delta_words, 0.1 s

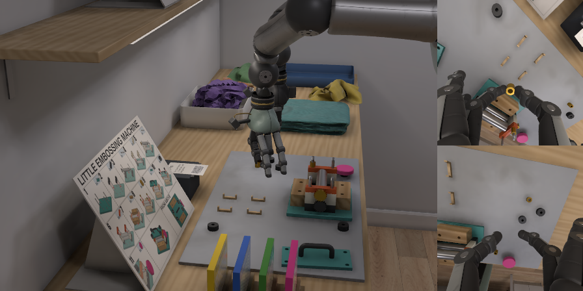R 164 612 1748, 0 100 0, -5 0 100, 27, tips 0 -23 145, 23 102 129, 0 22 147, -23 102 129. L 107 612 1514, -1 100 0, -43 0 90, 10, tips 0 15 144, 23 -82 144, 0 -12 146, -23 -79 145. Base. Camera 765, 0 35 94, 100 1 0

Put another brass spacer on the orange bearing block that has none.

R left 24 down 20 away 34 tipaway 0 open 1t500500500i500499501m500500500r500500501 L right 46 up 10 near 12 cw 9 tipright 1 close 10t500493497i500499500m500512495r500500500 B500500500
